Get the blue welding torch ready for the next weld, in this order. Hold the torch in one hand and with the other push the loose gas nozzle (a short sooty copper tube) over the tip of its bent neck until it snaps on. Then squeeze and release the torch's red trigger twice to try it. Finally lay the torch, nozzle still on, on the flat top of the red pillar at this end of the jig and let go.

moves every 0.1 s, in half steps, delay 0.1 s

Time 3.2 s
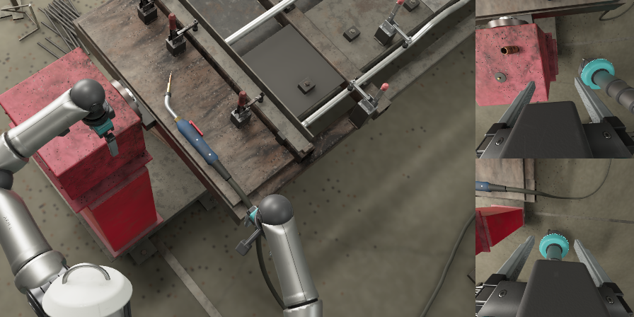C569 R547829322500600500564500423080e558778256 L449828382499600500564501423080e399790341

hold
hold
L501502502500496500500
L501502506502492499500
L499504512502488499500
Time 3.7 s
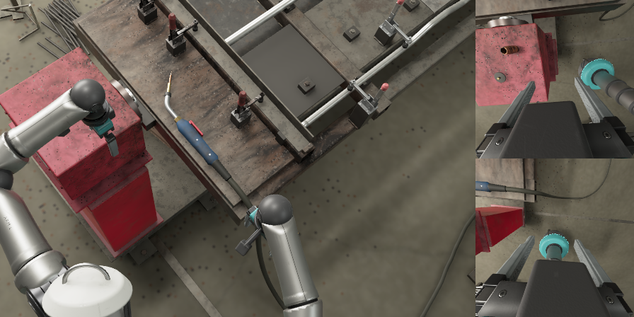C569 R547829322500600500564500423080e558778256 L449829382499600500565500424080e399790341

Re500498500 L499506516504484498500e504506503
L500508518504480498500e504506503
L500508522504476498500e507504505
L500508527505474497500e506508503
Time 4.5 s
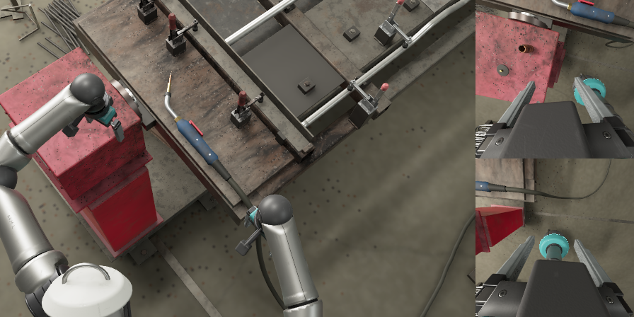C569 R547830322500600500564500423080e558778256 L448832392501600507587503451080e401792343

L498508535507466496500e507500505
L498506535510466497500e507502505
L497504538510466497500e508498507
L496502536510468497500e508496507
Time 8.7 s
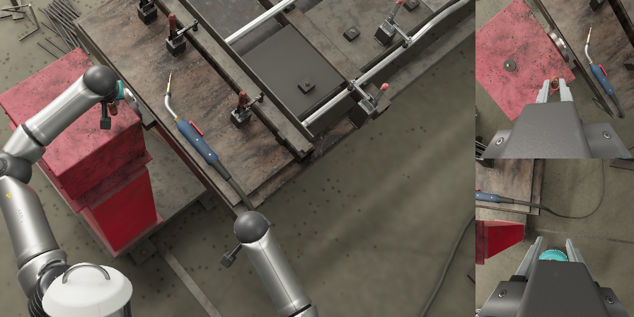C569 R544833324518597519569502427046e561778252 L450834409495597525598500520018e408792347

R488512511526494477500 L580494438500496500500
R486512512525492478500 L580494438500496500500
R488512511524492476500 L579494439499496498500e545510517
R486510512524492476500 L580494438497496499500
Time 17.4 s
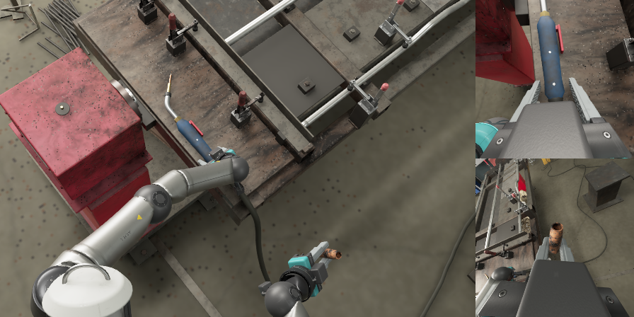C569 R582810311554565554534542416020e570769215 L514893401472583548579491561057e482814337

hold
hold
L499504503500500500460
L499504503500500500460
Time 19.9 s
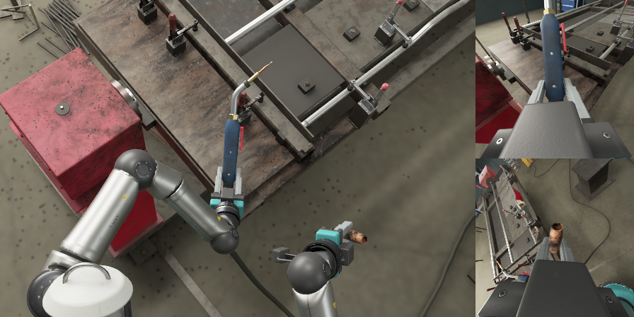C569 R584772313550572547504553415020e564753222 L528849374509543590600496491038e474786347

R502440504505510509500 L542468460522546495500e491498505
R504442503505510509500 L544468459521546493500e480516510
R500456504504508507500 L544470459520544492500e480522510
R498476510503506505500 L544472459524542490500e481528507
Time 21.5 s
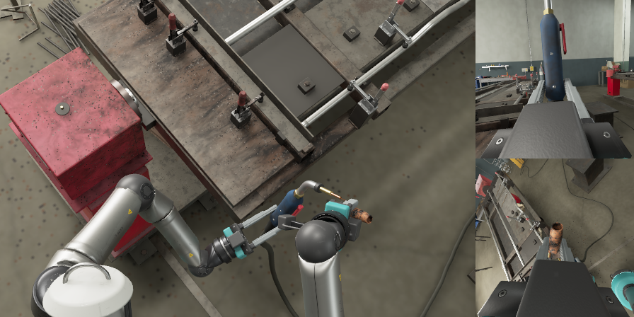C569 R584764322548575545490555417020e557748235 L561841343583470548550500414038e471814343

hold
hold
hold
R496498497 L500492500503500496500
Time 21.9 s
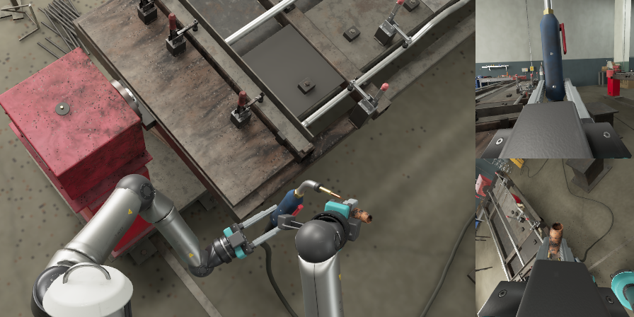C569 R584764322548575545490555417020e557748235 L561841343582470548550500414038e471814343

hold
hold
hold
hold
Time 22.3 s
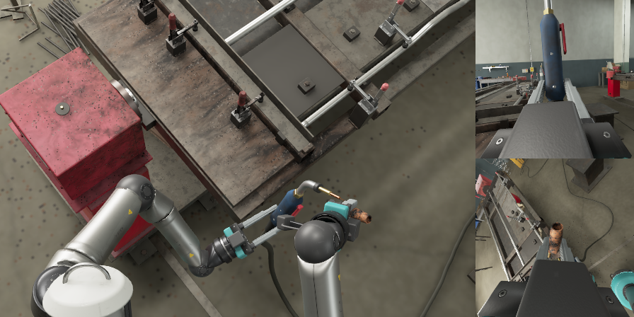C569 R584764322548575545490555417020e557748235 L561841343582469548550500414038e472815343

hold
R511504508499502498500
R518510518501504497500
R515520524503504496500
R507524526
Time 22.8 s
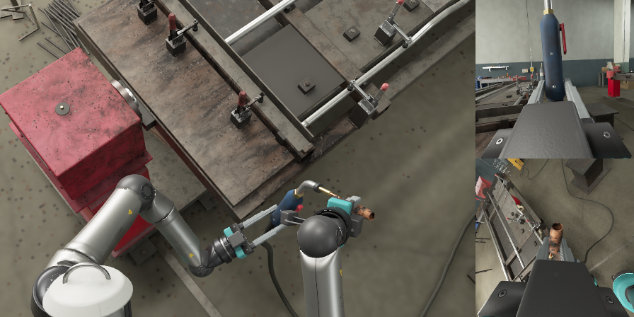C569 R587766325550575544490556418020e557749237 L561841343582469548551500414038e472815343

R492528524501502497500
R482528523
R482522518
R488516511
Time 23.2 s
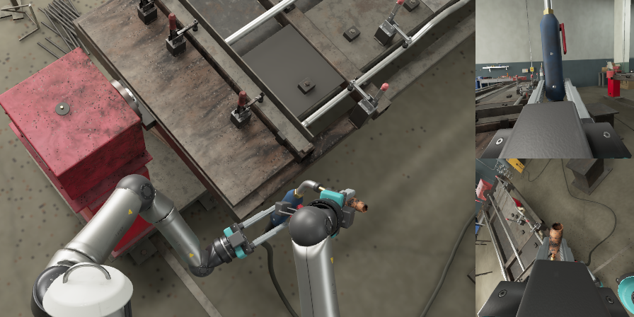C569 R585772330552574544489556418020e557751241 L561841343582469548551500414038e472815343

R492508506
R496502502
hold
hold
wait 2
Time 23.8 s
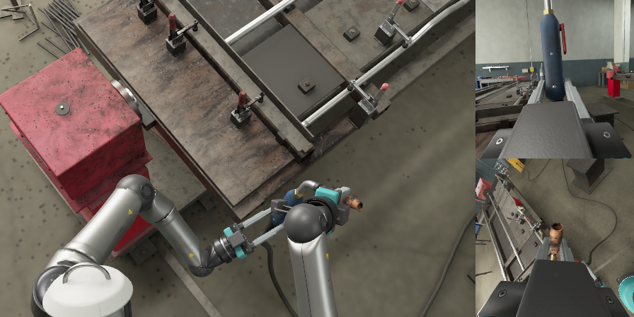C569 R584774331551574544489556418020e557752242 L561841343582469548551500414038e472815343

R492502502
R487508505
R483516511
R483522515500498500500
R477530521497494499500e496504513
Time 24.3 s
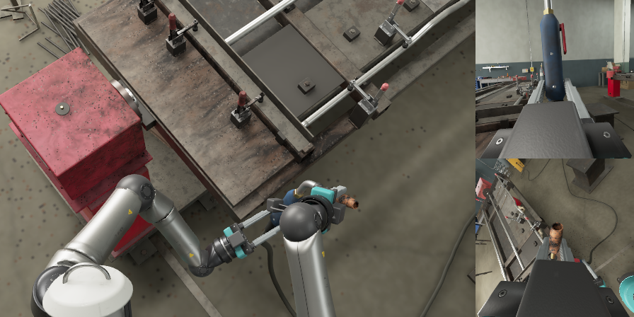C569 R582776333551574544489556418020e557753243 L561841343582469548551500414038e472815343

R474538525497490495500
R477532521505482488500
R485526515510474484500 L504486498
R490518507514470484500
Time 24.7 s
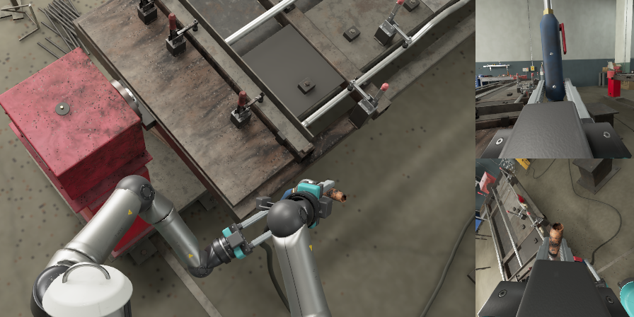C569 R578781338552570549499558418019e557754244 L560843343582470549551498414038e471815343

R492516506516470483500
R492512506516470483500
R493508504516470483500
R493508504516472483500
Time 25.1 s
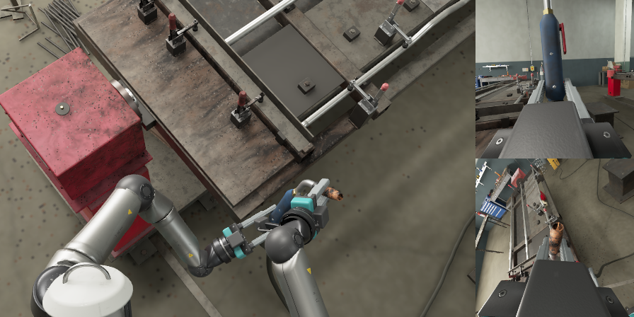C569 R577783339549556567524566429019e564759235 L560842343582470549551500414038e471815343

R494510505518472482500e520528460
R492512506518470482500
R491512505516470483500
R489514506514472484500
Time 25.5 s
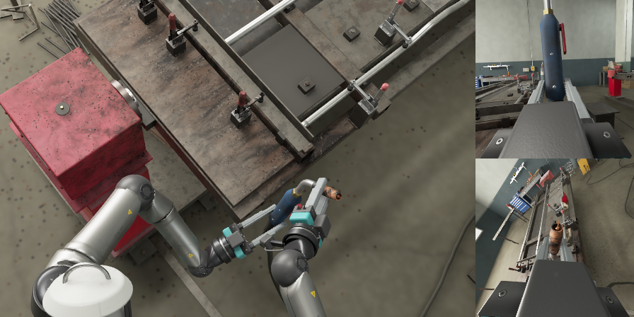C569 R576782340540538583547570446020e568765226 L560842343582470549551500414038e471815343

R489516506511476487500
R490518503505486493500
R492516502501494497500
hold
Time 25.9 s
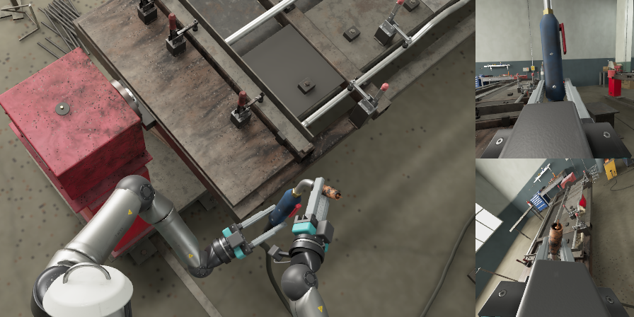C569 R575783341531526592561569460020e571772221 L560842343582470549551499414038e471815343

hold
hold
hold
L505484497
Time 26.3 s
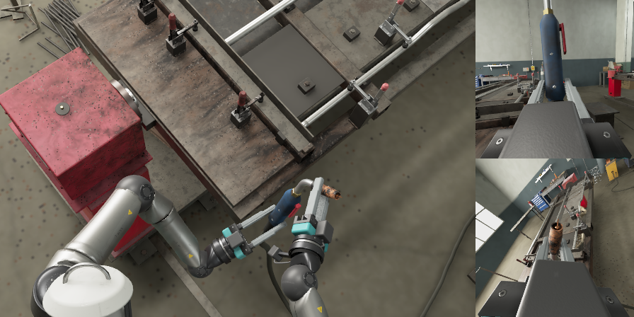C569 R575783341530525592562568461020e571772221 L560842343582470549551499414038e471815343

hold
R498508496499498503500
R504496491504500503500
R505490488505502504500
R506490490504502503500
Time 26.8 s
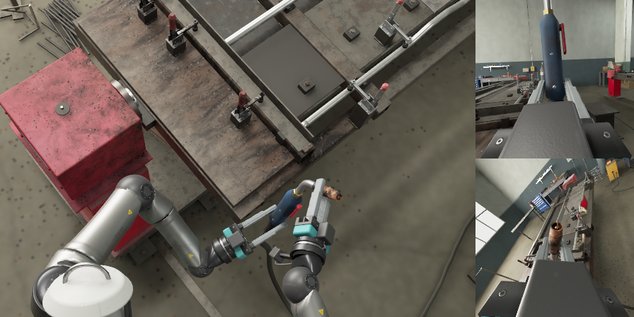C569 R576782340530524592561570462020e571773220 L561841343582470548551500414038e471815343

R503494494
R503496496
hold
hold
R501496497500500500512
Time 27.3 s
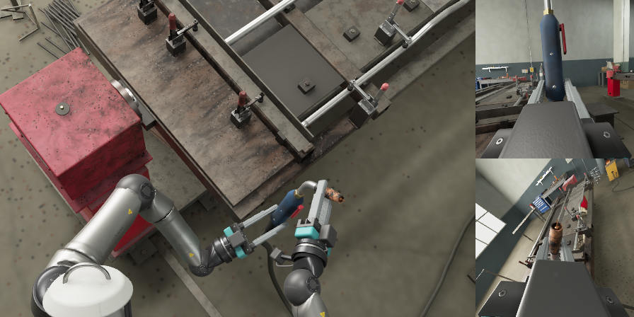C569 R576781339531523592560571462020e571773219 L561841343582469548550501414038e472814343

hold
hold
hold
hold
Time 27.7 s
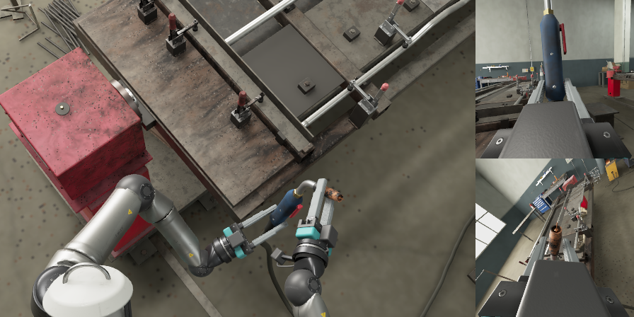C569 R577780339531523592560571462032e571773218 L561841343582469548551500414038e471815343

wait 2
R493496481500500500534
R485494463499502498500
R475504457492506493500
R467524463483510489500e495476494
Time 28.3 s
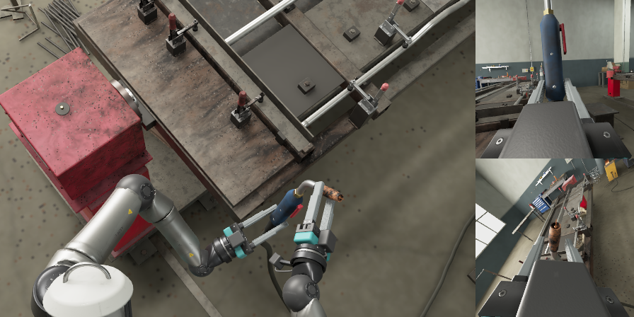C569 R575780335531524592560570462046e571773215 L561841343582469548550500414038e471815343

R460552485472518481500
R459572503464524474500
R457580513460524471500
R457582513460526471500e463478623
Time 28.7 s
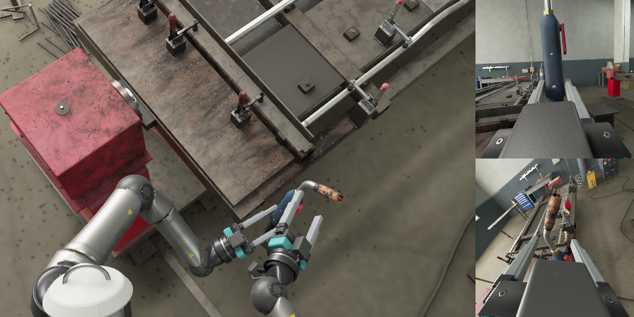C569 R567790331546535581563552442066e569768223 L561841343582469548550500414038e472815343

R456582511460528471500e446484634
R459580512460526471500e435498631
R477574516465522476500e439514608
R498566522474518480500e451526580
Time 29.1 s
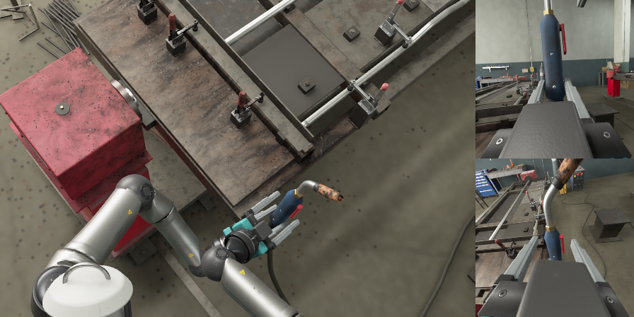C569 R558808335569544558557517420066e559765250 L561841343582469548551500414038e472815343

R522554525485510488500e472530546
R537540528493504495500e492528520
R536524522e501518506
R525514514
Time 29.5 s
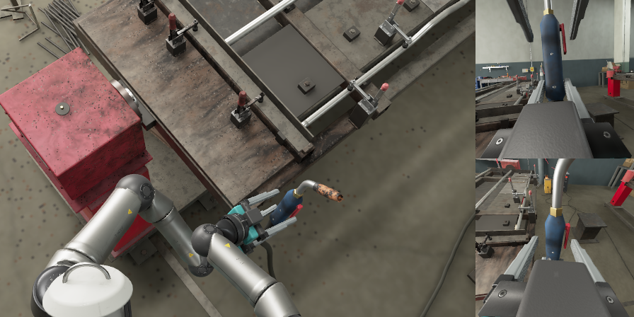C569 R561820340578543546550501414066e552771262 L561841343582469548551500414038e471815343

R510506506
hold
hold
R499498498500500500474
hold
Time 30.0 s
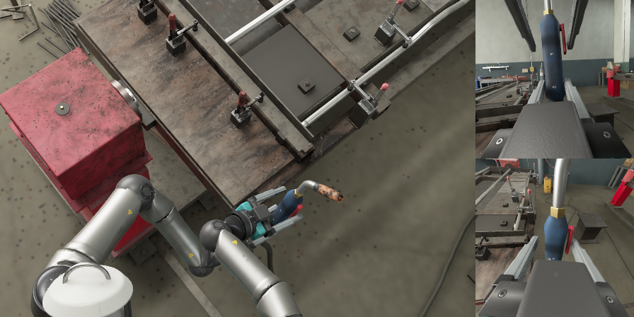C569 R566823342578543545550500413066e552773262 L561841343582469548551500414038e471815343

hold
hold
hold
R498500501
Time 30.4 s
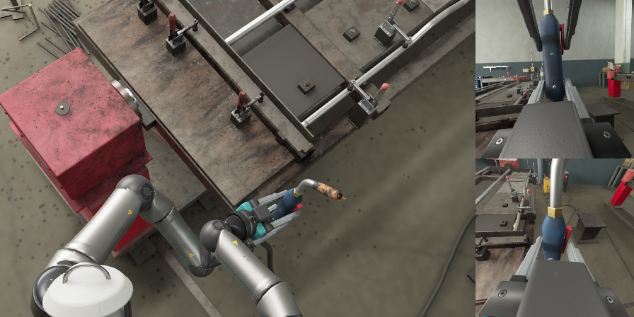C569 R566822342578544545550500413045e552772262 L561841343582469549551499414038e471815343

hold
R498500501500500500493
R498498501500500500504
hold
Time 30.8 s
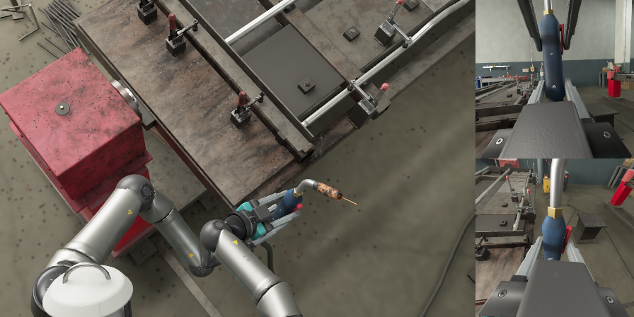C569 R566823342578544545550500413045e552773262 L561841343582469549551499414038e471815343

hold
hold
hold
hold
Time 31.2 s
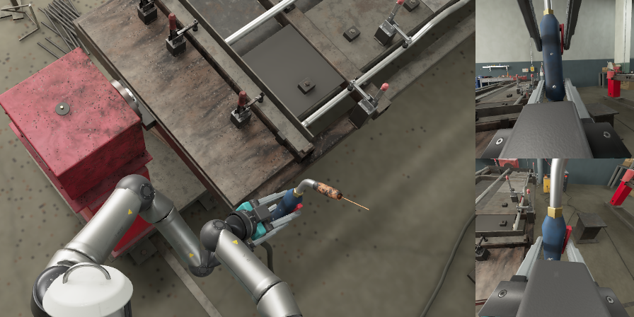C569 R566823342578544545550500413045e552773262 L561841343582469549551499414038e471815343

R498498501500500500516
hold
hold
R499500498
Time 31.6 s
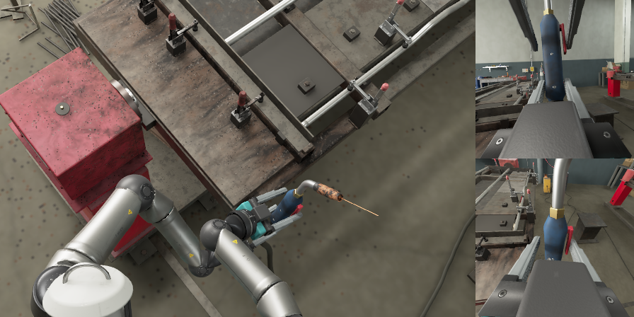C569 R566822342578544545550500413061e552772262 L561841343582469548550500414038e472815343

hold
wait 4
R500500500
hold
hold
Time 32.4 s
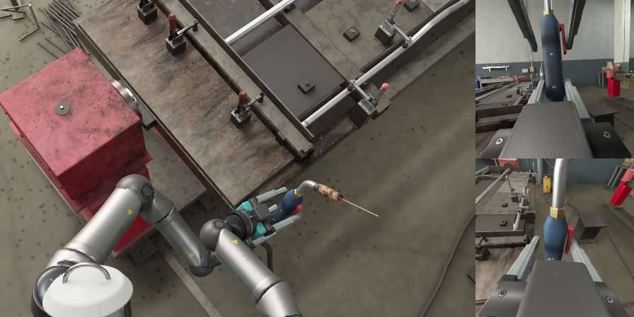C569 R566823342578544545550500413061e552773262 L561841343582469548550500414038e472815343

hold
R499500498500500500480
hold
hold
hold
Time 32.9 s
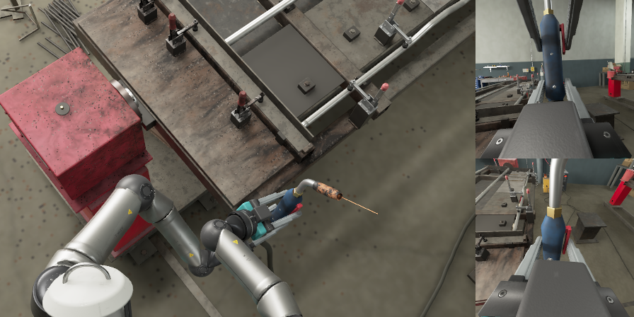C569 R566823342578544545550500413045e552773262 L561841343582469549551499414038e471815343

R497498499500498500494
hold
hold
hold
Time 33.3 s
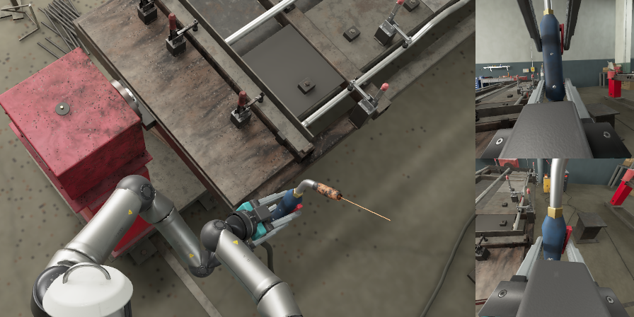C569 R566823342578544545550500413045e552773262 L561841343582469549551499414038e472815343

R498500501500500500517
hold
hold
hold
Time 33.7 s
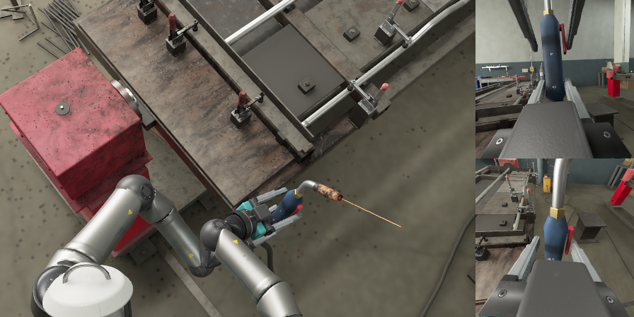C569 R566823342578544545550500413061e552773262 L561841343582469548550500414038e472815343

hold
hold
R486490491 L505494504
R470482482 L510494511500500500500
R457472468 L509494518497498504500
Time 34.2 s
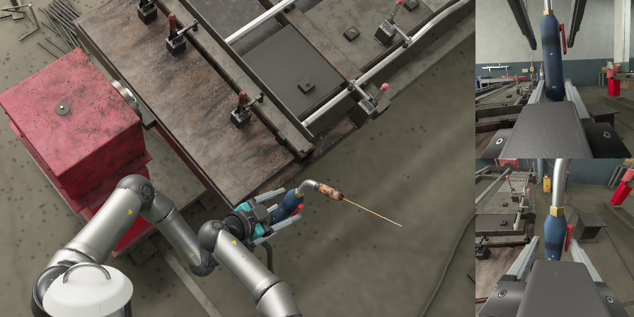C569 R564821341578544545550500413062e552772262 L562841344582470548550500414038e472815343

R455468458e501472488 L502494530497496506500
R478470448e510470477 L481490546496492509500
R508474442e525474458 L456486559494488510500
R537478436e537478438 L437484569492482511500e444466531
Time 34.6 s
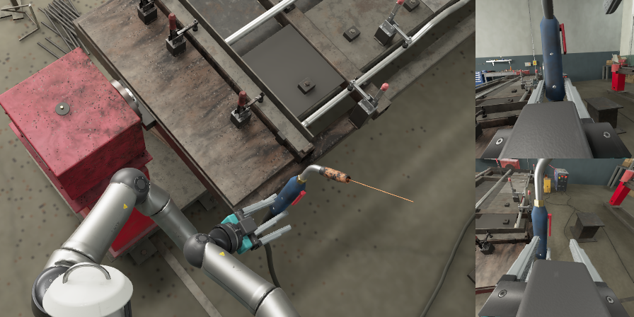C569 R558815331578544545550500414062e553767259 L559840352582478553555500416038e469811346

R553482432e542484424 L427484572490476512500e438462528
R558484429e542486415 L419480569489470513500e437468522
R558482429e537488411 L413480563486464512500e441472517
R556482430e531492407 L409478559483462511500e447470512
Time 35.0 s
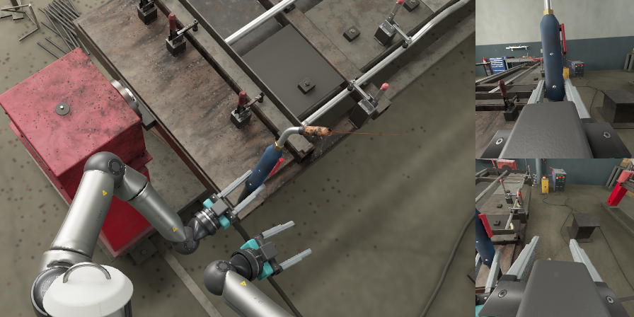C569 R569811316578544545550500413062e562763243 L542838367570493571571498429038e455803352

R554484436e524496411 L408478557484460513500
R543488448e516500426 L408478557485458515500
R528492463e509500448 L407480555484458513500
R515496481 L405480556483460511500
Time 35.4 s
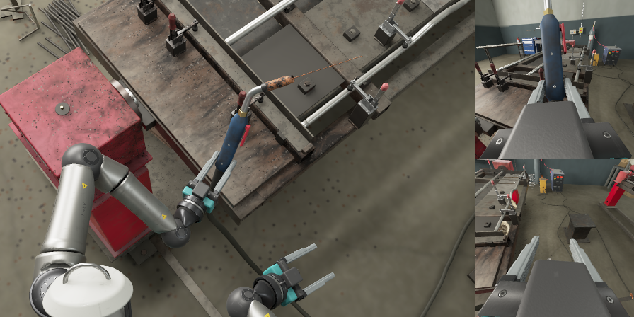C569 R579808304578544545550500413062e567762224 L522834379544512589590497456038e444797354

L406482553483460511500
L410486552481460507500
L412490548481460503500e467482497
L412492548479460499500e470482495
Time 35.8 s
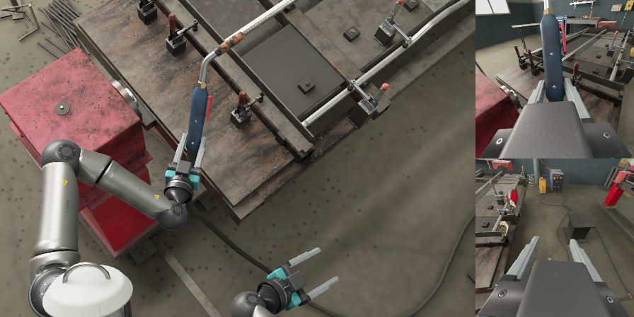C569 R581808303578544545550500413062e568762221 L501833391513530595599497487038e434793354

L414494547479460499500e470484495
L413494545478460500500
L415494544478460500500
L414496543479460499500
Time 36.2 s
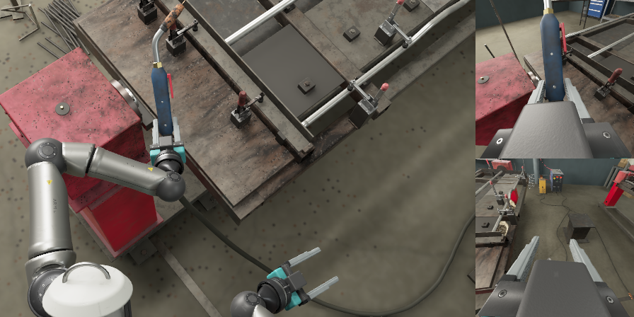C569 R581808303578544545550500413062e568762221 L481832401484547587598496520038e427790353

L416500542481460499500
L415512540482462496500
L412524539483466493500
L413534536484468490500
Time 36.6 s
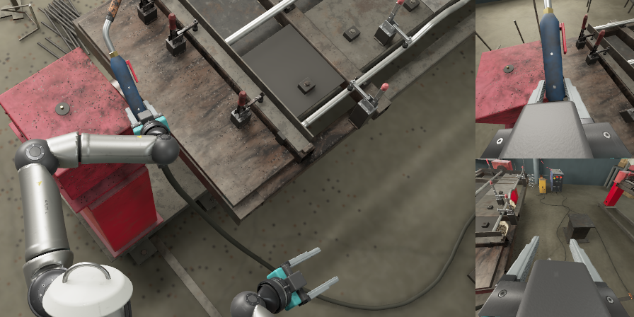C569 R581808303578544545550500413062e568762221 L462836410461561569587498550038e422789352

L415538535483466489500
L422540532483468489500
L430538530485472488500e496502500
L447536523486480487500e502498504
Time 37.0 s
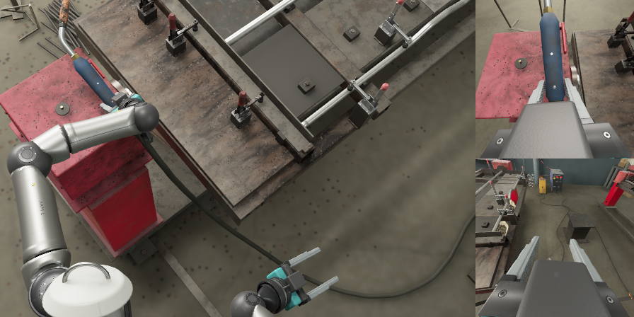C569 R581808303578544545550500413062e568762221 L444845418452573548571499571038e418790351

L465532518486484487500
L480530510489490488500
L491526505490496489500
L496516502494498492500
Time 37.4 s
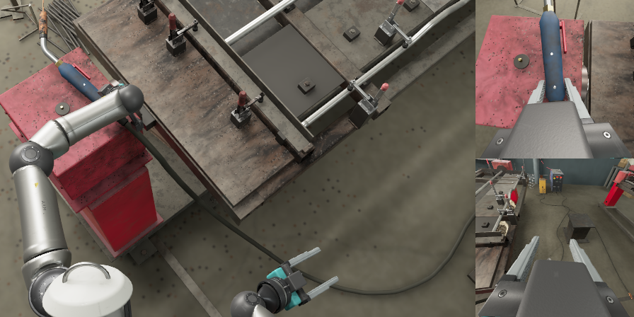C569 R581808303578544545550500413062e568762221 L436854421455582536562499578038e419791351

L497510499497498495500
L500506500500500500500
hold
hold
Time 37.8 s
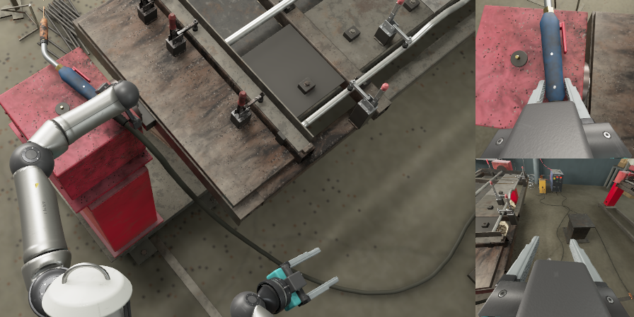C569 R581808302578544545550500413062e568762221 L436856421459585533561500579038e419791351

hold
hold
hold
hold
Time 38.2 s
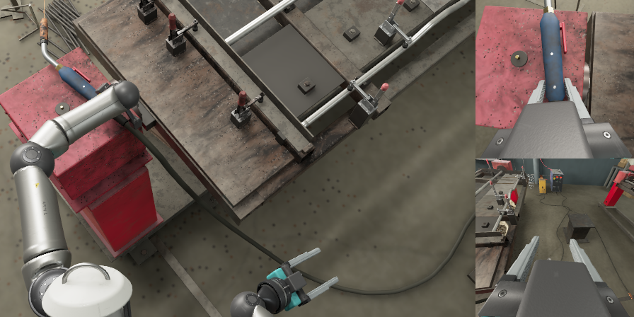C569 R581808303578544545550500413062e568762221 L436856422458585533561500579038e419791351

L502494499501500497500
hold
hold
hold
hold
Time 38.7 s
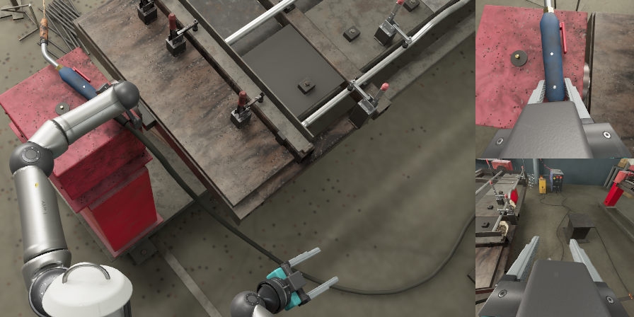C569 R581808303578544545550500413062e568762221 L436856421459585533561499579038e419791351

L501492497
hold
L502492499502500499500
hold
L501492497501500497500
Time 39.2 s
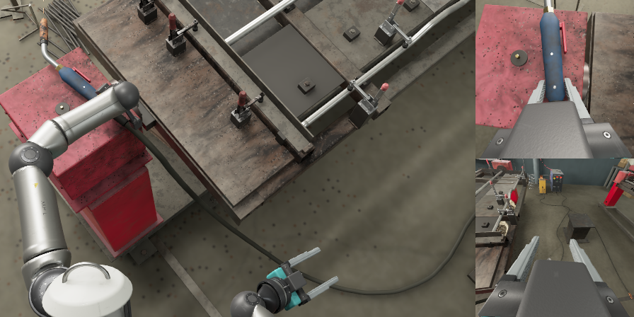C569 R581808303578544545550500413062e568762221 L436856421459585533561499579038e419791351

hold
hold
hold
L499500498498500501520
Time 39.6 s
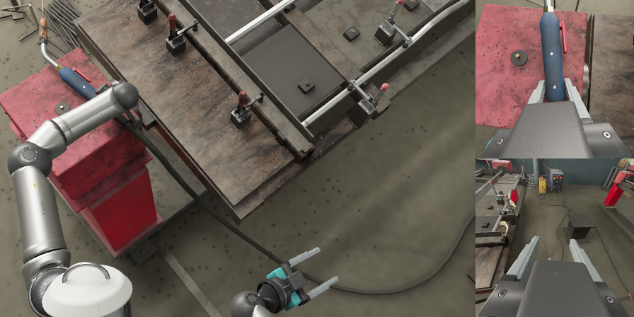C569 R581808303578544545550500413062e568762221 L436856421459585534561498579038e418791351

hold
L501502497
R500500500
L501500497498502501500
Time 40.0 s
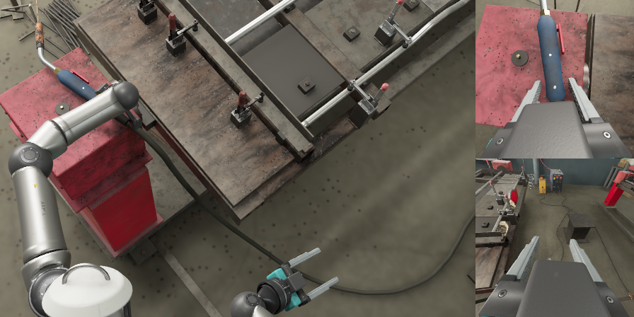C569 R581808302578544545550500413062e568762221 L436855421459585533561498579058e419791351

L501490493498502505500
L500476487
L505452475498504501500
L508430464498508496500
